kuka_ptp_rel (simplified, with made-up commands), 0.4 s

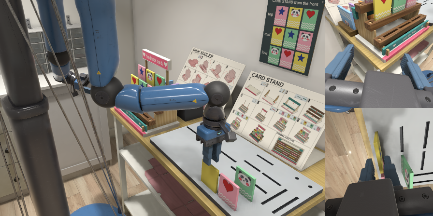R joints 45 -7 105 0 -98 -129, 299 -435 132, 0 0 -100, 99 -10 0, 22. L joints 76 4 59 60 -111 -139, 304 376 119, 65 -71 -25, -76 -62 -19, 94. Torso joints 828. Base. Camera -253 -914 666, 54 72 -44, 80 -61 -1

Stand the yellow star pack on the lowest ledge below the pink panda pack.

R: PTP_REL {A1 -0.01, A2 0.05, A3 -4.73, A4 -0.01, A5 4.69, A6 0.03}
L: PTP_REL {A1 0.01, A2 0.06, A3 -0.10, A4 -0.02, A5 0.00, A6 -0.04}
